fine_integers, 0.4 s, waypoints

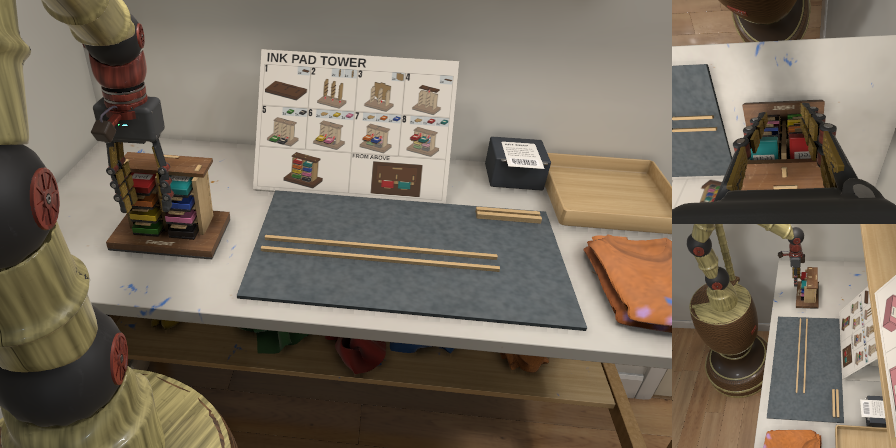R 396 220 129, 0 0 -100, -34 94 0, 55. Base. Camera -203 -417 662, 74 34 -58, 43 -90 3
39566,21952,12866,-5357,30939,-54,5460,0,0,0

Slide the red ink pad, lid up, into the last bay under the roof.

40041,22081,12903,-5350,30925,-70,5460,-4,-2,-1
